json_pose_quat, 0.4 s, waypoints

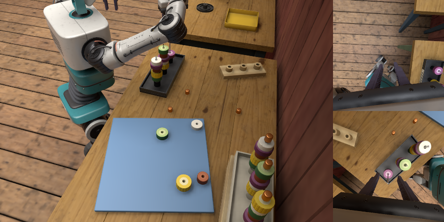R 443 -153 210, 0 0 -100, -97 24 0, 66. L 283 193 239, 1 0 -100, 79 -62 1, 40. Base. Camera -195 -1095 870, 37 57 -73, 84 -54 0
{"right": {"position": [0.443, -0.153, 0.210], "rotation": [0.002, -0.617, 0.787, 0.001], "gripper": 0.066}, "left": {"position": [0.283, 0.193, 0.239], "rotation": [0.003, 0.899, 0.437, 0.005], "gripper": 0.040}, "base": [0.000, 0.000, 0.000]}

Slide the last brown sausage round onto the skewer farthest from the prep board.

{"right": {"position": [0.428, -0.253, 0.203], "rotation": [0.001, -0.570, 0.821, 0.001], "gripper": 0.060}}
